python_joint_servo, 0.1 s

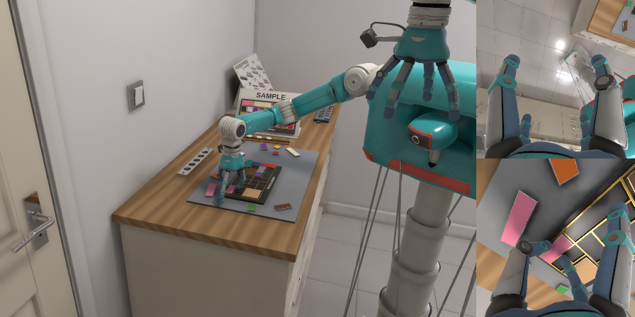R joints 2 57 0 98 -122 96 70, 350 -532 38, 0 0 -100, -47 88 0, 21, tips 0 -17 123, 91 0 113, 0 17 123, -93 0 112. L joints 123 29 -80 51 -60 109 -37, 481 58 501, 0 0 -100, 0 -100 0, 126, tips 0 73 123, 73 0 123, 0 -73 123, -73 0 123. Torso joints 546. Base. Camera 1136 318 695, -62 -65 -43, -73 69 2
right.servo_j([0.042, 1.002, -0.006, 1.709, -2.135, 1.673, 1.213])
right.gripper.move(0.021)
right.move_thumb(0.000, -0.017, 0.123)
right.move_index(0.091, 0.000, 0.113)
right.move_middle(0.000, 0.017, 0.123)
right.move_ring(-0.093, 0.000, 0.112)
left.servo_j([2.147, 0.507, -1.397, 0.896, -1.054, 1.897, -0.650])
left.gripper.move(0.126)
left.move_thumb(0.000, 0.073, 0.123)
left.move_index(0.073, 0.000, 0.123)
left.move_middle(0.000, -0.073, 0.123)
left.move_ring(-0.073, 0.000, 0.123)
torso.move(0.546)
base.move(0.000, 0.000, 0.000)

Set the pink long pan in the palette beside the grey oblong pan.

right.servo_j([0.046, 1.005, -0.004, 1.712, -2.131, 1.679, 1.216])
right.gripper.move(0.024)
right.move_thumb(0.000, -0.018, 0.124)
right.move_index(0.096, 0.000, 0.108)
right.move_middle(0.000, 0.018, 0.123)
right.move_ring(-0.096, 0.000, 0.109)
